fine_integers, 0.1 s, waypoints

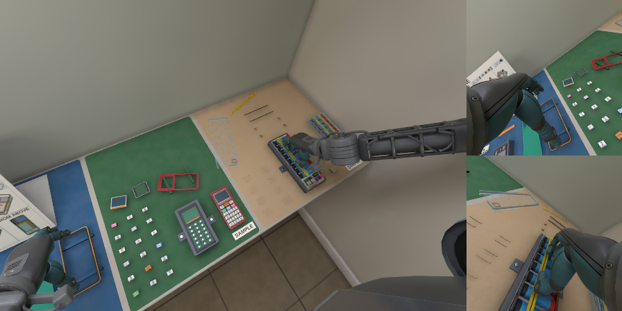R 370 -361 852, 1 0 -100, 100 1 1, 26, tips 16 18 106, 17 75 107, 6 43 74, -10 40 66. L 368 312 980, 0 1 -100, -100 0 0, 96, tips 15 12 123, 21 -106 124, 4 -106 125, -13 -107 122. Base. Camera 184 50 1499, 39 -30 -87, -51 -86 7
36951,-36116,85154,22056,22177,105,2577,1630,1850,10613,1671,7515,10707,645,4337,7409,-984,4048,6579,36798,31237,98002,-22163,22179,51,9600,1505,1198,12309,2111,-10565,12424,396,-10618,12530,-1256,-10690,12154,0,0,0

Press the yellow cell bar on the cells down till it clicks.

36938,-36116,84867,22043,22241,161,2674,1663,1762,10759,1665,7541,10735,644,4403,7401,-982,4048,6589,36790,31196,97971,-22213,22217,2,9600,1504,1197,12309,2111,-10565,12424,396,-10618,12530,-1256,-10690,12154,0,-27,-1
